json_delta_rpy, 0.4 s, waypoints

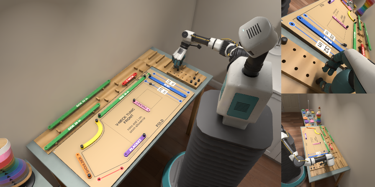R 354 -515 56, 1 3 -100, 36 93 3, 20, tips 15 30 124, 24 65 125, 6 65 125, -10 40 66, -21 40 59. Base. Camera 191 840 1248, 21 -63 -75, -95 -32 0

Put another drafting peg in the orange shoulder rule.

{"arm": {"position": {"x": 1.1, "y": -3.2, "z": -30.5}, "rotation": {"roll": 0.2, "pitch": 0.2, "yaw": 0.6}, "thumb": {"thumb_x": 0.1, "thumb_y": 0.6, "thumb_z": 0.1}, "index": {"index_x": 0.0, "index_y": -0.5, "index_z": 0.1}, "middle": {"middle_x": -0.1, "middle_y": -0.4, "middle_z": 0.0}, "ring": {"ring_x": 0.0, "ring_y": -0.1, "ring_z": -0.1}, "little": {"little_x": 0.3, "little_y": 0.0, "little_z": 0.0}}, "base": {"forward": 0.0, "left": 0.1, "turn_left": 0.0}}
